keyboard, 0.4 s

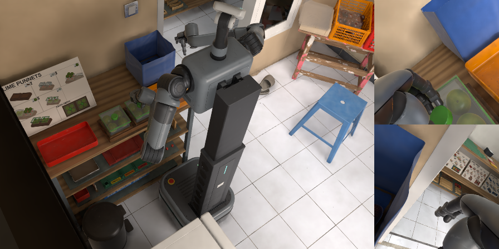R 82 1589 1674, 3 100 -9, -32 9 94, 96, tips 17 -13 122, 29 104 124, 6 107 125, -13 40 67. L -142 1613 1246, 2 100 1, 57 0 -82, 28, tips 16 -24 123, 26 -69 125, 6 -68 124, -14 -43 57. Base. Camera 1726, 6 82 57, 100 -7 0

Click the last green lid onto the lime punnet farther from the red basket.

R> a1 s1 L> r4 s1 x15
